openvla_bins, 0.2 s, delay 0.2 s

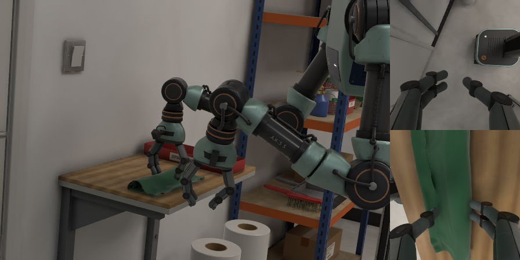R -80 119 1848, -11 98 18, -86 -18 48, 52, tips 0 -35 145, 12 34 147, -12 34 147. L 18 149 1390, -22 89 40, 97 25 -4, 26, tips 0 22 145, 12 -21 147, -12 -21 146. Base. Camera 1355, 11 -98 -18

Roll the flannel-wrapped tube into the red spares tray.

128 129 128 128 128 128 104 128 128 128 128 128 128 128 128 128 128 128 128 128 128 128 52 128 128 128 128 128 128 128 128 128 128 128 128
